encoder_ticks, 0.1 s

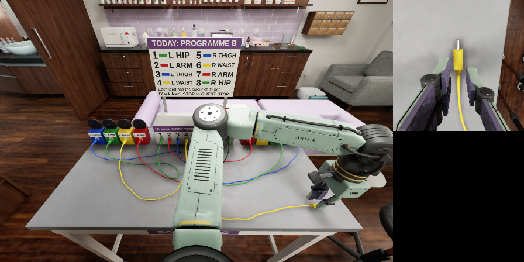R joints 1 101 82 111 -103 -91 -22, 465 -393 45, -1 -3 -100, -100 1 1, 18. Torso joints 591. Base. Head 0 39. Camera 242 0 511, 78 0 -63, 0 -100 0
2060,3199,2983,3312,877,1011,1792,18,591,0,0,2048,2047,2491

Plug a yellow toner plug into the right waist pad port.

2059,3183,3005,3323,900,1028,1789,18,591,0,0,2048,2047,2491
